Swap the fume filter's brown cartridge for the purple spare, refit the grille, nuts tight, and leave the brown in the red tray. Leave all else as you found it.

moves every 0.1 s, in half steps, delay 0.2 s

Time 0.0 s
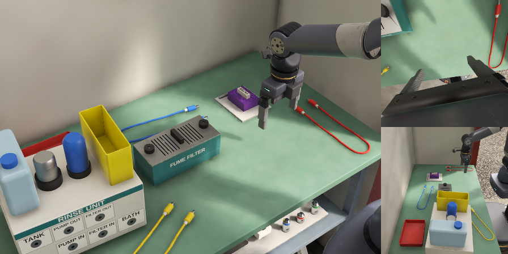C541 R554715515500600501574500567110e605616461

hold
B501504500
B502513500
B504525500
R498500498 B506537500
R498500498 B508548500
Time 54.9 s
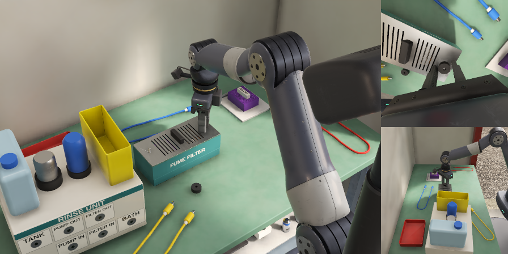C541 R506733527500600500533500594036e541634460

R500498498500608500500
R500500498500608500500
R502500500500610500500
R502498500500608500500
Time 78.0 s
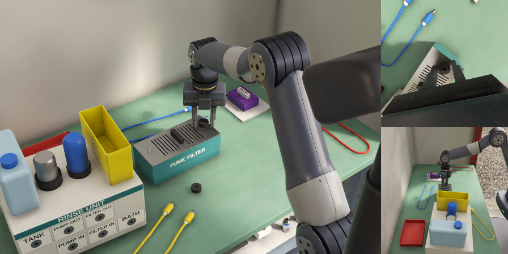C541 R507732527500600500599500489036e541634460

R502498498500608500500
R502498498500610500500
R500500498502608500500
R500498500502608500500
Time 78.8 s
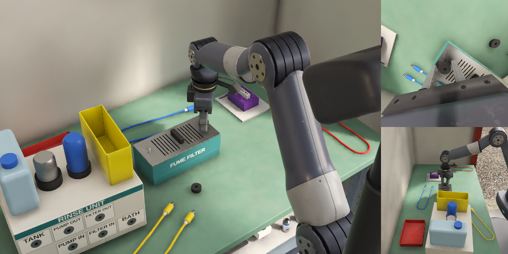C541 R507732527500600500482500402036e541634460

R502498498500562500500
R502498498500522500500
R502500498500504500500
hold
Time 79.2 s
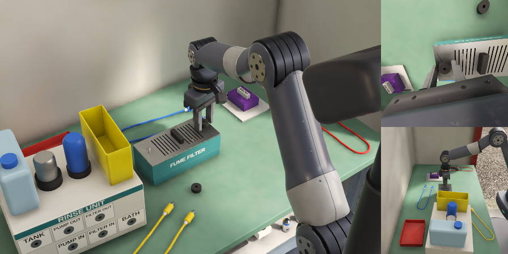C541 R506732527500600500431500428036e541634460

R500498500500500500464
R500498500
hold
hold
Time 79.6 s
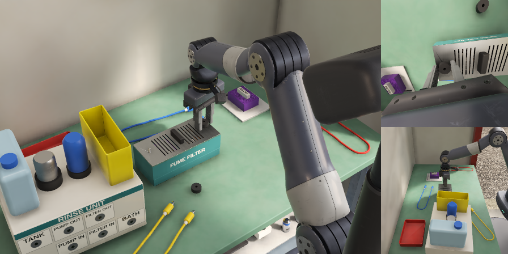C541 R506732527500600500430500429028e541635460

R502500498500492500500
R502498498500456500500
R502498498500416502500
R502498498500396502500
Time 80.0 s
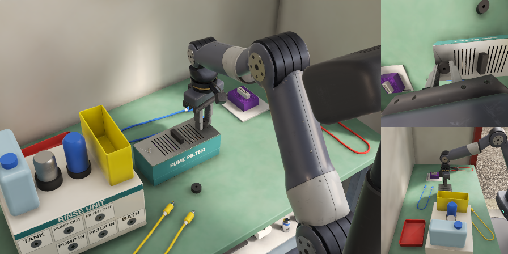C541 R506732527500600500435500424026e541635460

R504498500500394502500
R504498500500394500500
R504498500500394500500
R504498500500394500500
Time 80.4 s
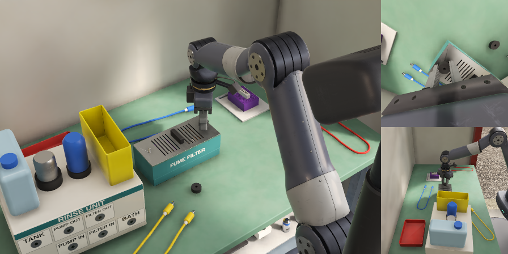C541 R506732526500600500505500400026e541634460

R504496500500396500500
R502496500498396500500
R502496500498394500500
R502496500500392502500
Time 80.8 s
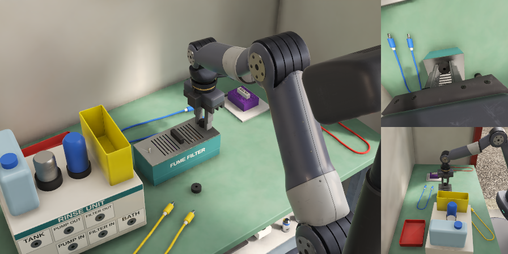C541 R506732526500600500575500433026e541634459

R502496500500394500500
R502496500500394500500
R502496502500394502500
R502496502500394500500
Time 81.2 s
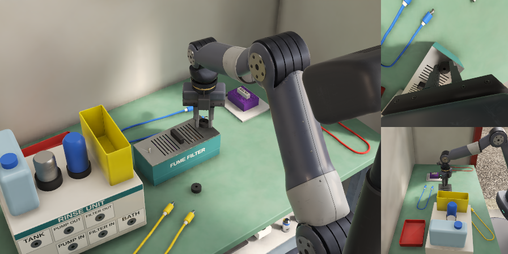C541 R506732526500600500600500508026e541634459

R502496500500394500500
R502494500500394502500
R502494500500394502500
R502494500500394502500
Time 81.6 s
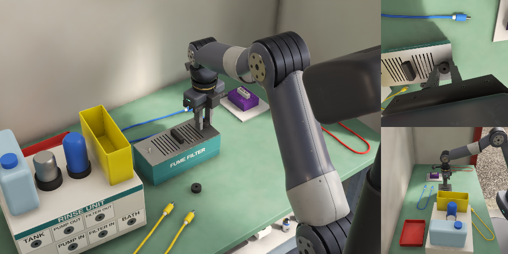C541 R506732526500600500564500577026e541634460

R502494500500394502500
R500494500500394502500
R500494500500394502500
R500494500500394502500
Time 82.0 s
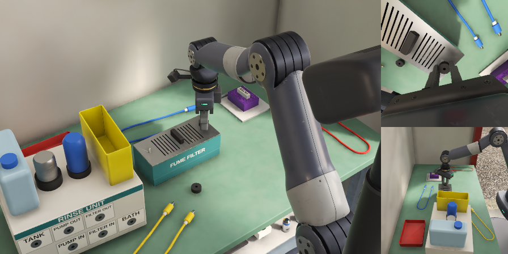C541 R506732526500600500490500600026e541634459

R502494500500394500500
R502492500500396500500
R502492498500394500500
R502494498500392500500
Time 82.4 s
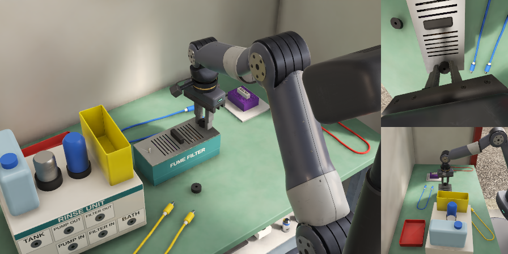C541 R506732527500600500422500563026e541634459

R500500498498400500500
R500500498498438500500
R502500498500478500500
hold
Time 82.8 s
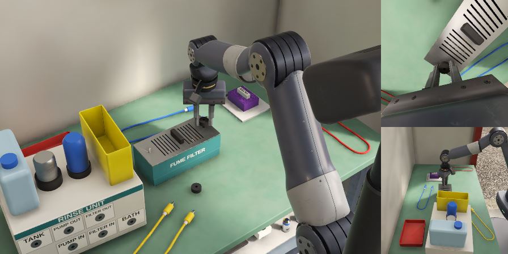C541 R506731527500600500400500494026e541634459

hold
R504476500500508502500
R512456505500514500500
R529464516500524500500
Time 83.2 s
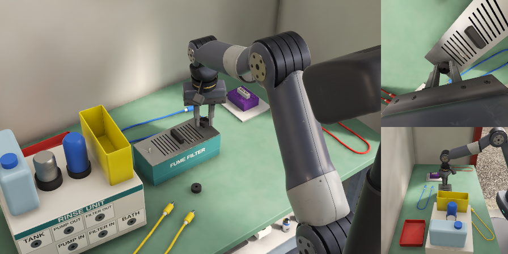C541 R506731527500600500400500490026e541634459

R543484526500534500500
R552496533500540500500
R554500535500540500500
R554506535500538500500
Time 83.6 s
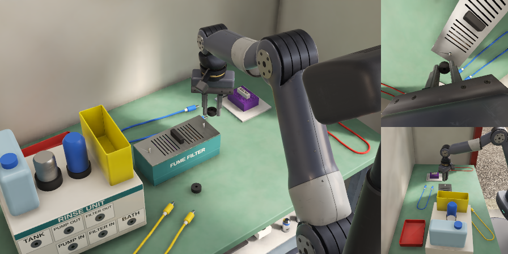C541 R513725531500600500401500511026e544633459

R552516533500538498500
R543530528502540498500
R533546520502540500500
R521556511500538500500
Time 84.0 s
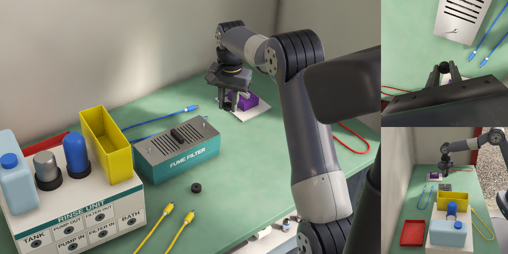C541 R525727539500600500408500540026e549635464

R510560505500538500500
R502558500500538500500
R502554498500540500500
R502544498500540500500
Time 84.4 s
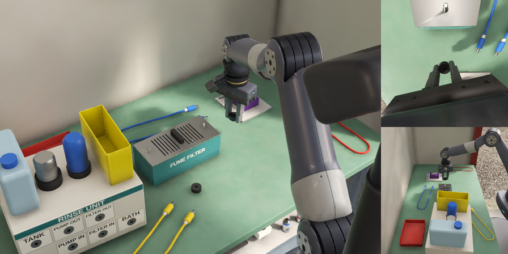C541 R528740541500600500424500565026e550640469

R500536498502538500500
R500526500502538500500
R500518498500538500500
R502516498500530500500
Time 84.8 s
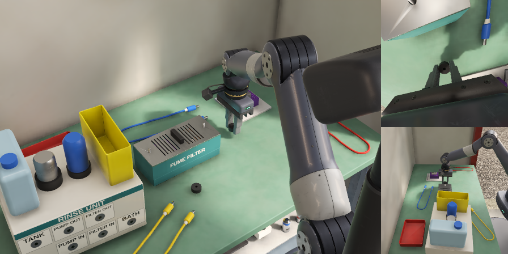C541 R528750541500600500447500585026e549644473

R502516498500520500500
R500510498500510500500
R500502500
hold
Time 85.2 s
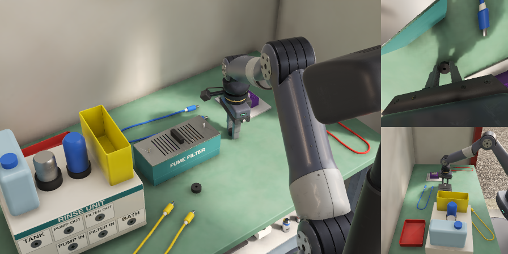C541 R528753541500600500465500594026e548645474

R500500498500500500500
hold
R500500498500500500516
hold
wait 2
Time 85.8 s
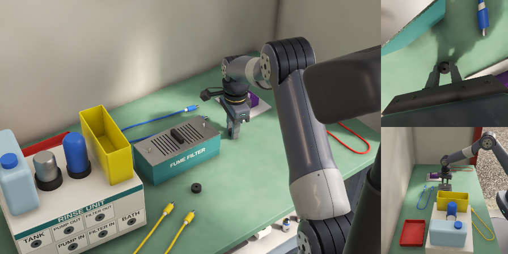C541 R528753541500600500466500594026e548646474

R502496500500502500500
R502478500500510500500
R502458498500520500500
R500446498500530500500
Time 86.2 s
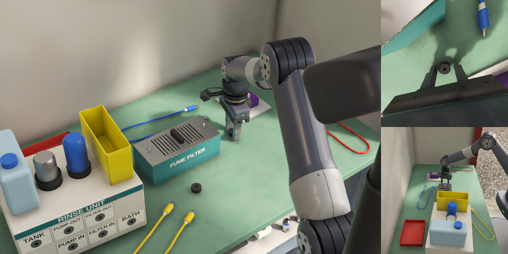C541 R528753541500600500466500594042e548646475

R500442498500534500500
R500432498500536500500
R498422496500538500500
R487422489500538500500
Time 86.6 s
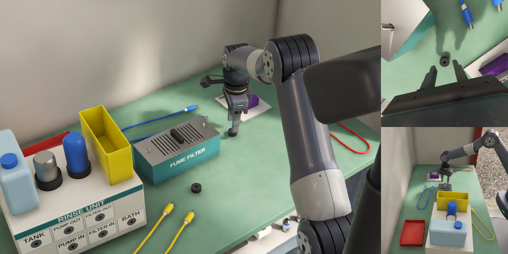C541 R528743541500600500486500599042e549641471

R473428481500536500500
R456446468500536500500
R442466457500538500500
R434482453500538500500
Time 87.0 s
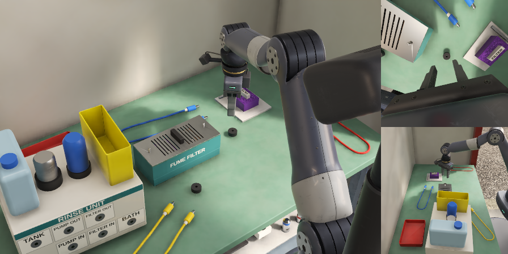C541 R525727539500600500514500599042e549635464

R430488452500538500500
R430492452498536500500
R432492452498536500500
R432492450500538500500
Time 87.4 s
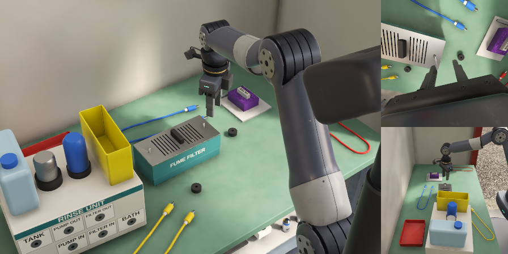C541 R511722529500600501542499591042e545632458

R434492453500538500500
R440496457500536500500
R450502465500536500500
R471510478500530502500
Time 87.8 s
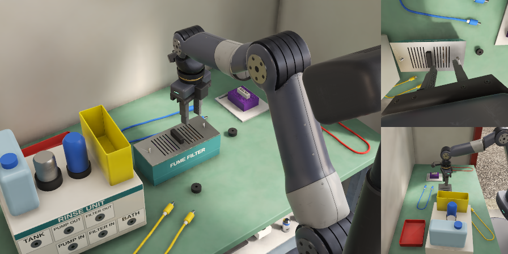C541 R496720519501600500565499576042e539630453

R489518489500520502500
R498516496500510500500
R500508500
hold
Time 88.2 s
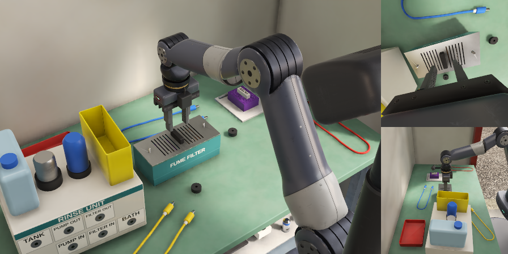C541 R489723514500600500580500560042e535631451

hold
hold
R502522500500500502489
R500544500500502502500
R500546498
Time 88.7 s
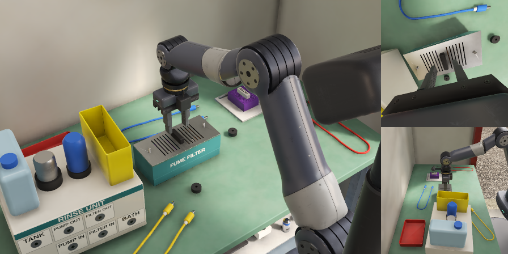C541 R488724514501600500581499559042e535631451

R502534498
R502518498
hold
hold
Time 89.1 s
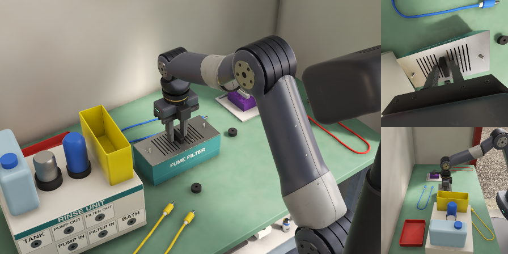C541 R488733514500600500582500558031e533634454

R502498500
R502498500500500500469
hold
hold
hold
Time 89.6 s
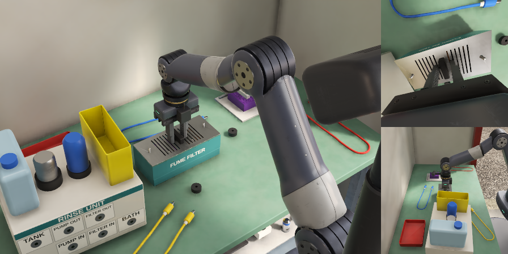C541 R488734514500600500582500558025e533634454

hold
hold
R502496498
R502482498
R502464498
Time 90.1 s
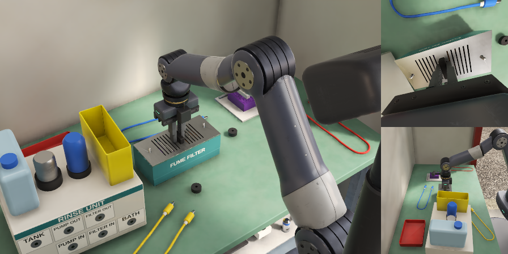C541 R488734514500600500582500558013e533634454

R510454499
R524454495
R555470491
R585488486
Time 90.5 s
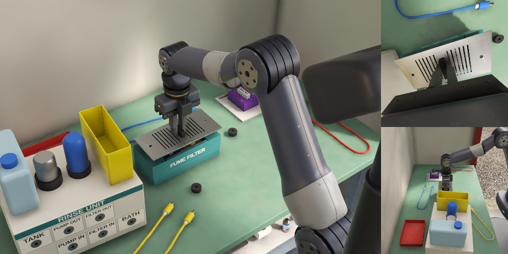C541 R490726514500600500582500558013e535632452

R599496485
R601496483
R603498483
R601500483
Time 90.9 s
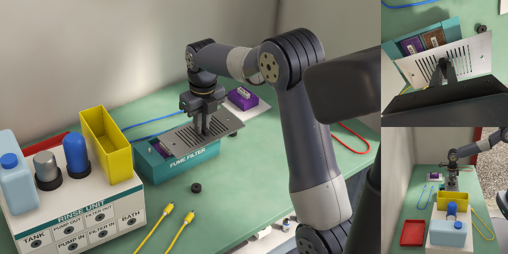C541 R508724511499600500582500558013e544626447

R597510483
R587526484
R557556491
R524584495
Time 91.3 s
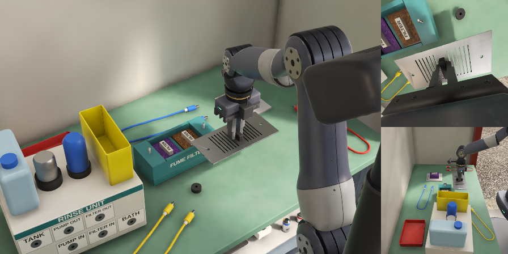C541 R529726508499600500582500558013e554621442

R504590498
R500578500
R500556500
R500538498
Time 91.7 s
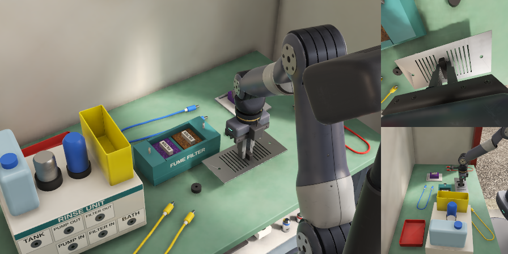C541 R534743507500600500582500558013e554624449

R500526498
R500520498
R502508500
hold
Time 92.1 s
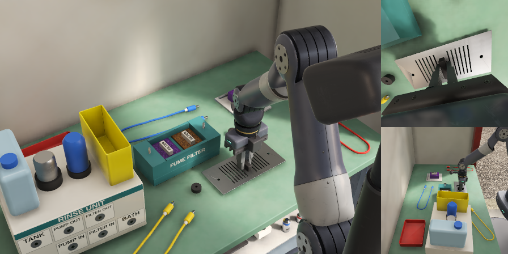C541 R534752507500600500582500558013e552628455

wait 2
R500502498500500500540
R500502500500500500540
R500502500500500500540
R500500498500500500533
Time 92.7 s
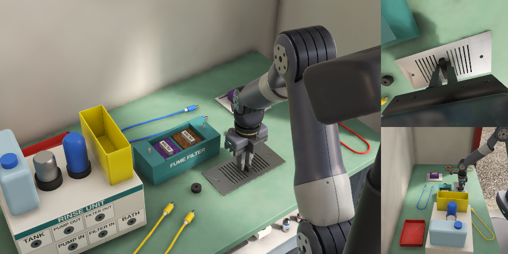C541 R534753507500600500582500558015e552628456

hold
hold
hold
R502500500
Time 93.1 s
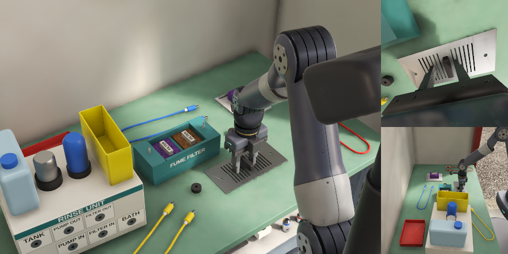C541 R534753507500600500582500558051e551628456

R502488500
R500468500498504502500
R498456498496512506500
R498458498493524510500
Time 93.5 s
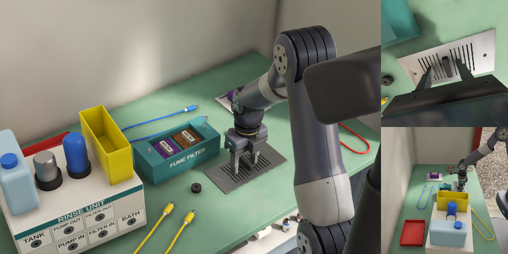C541 R534752507500600500582500558057e552628455

R498460498489532511500
R498458498487534511500
R496456498487534509500
R494452498487536509500
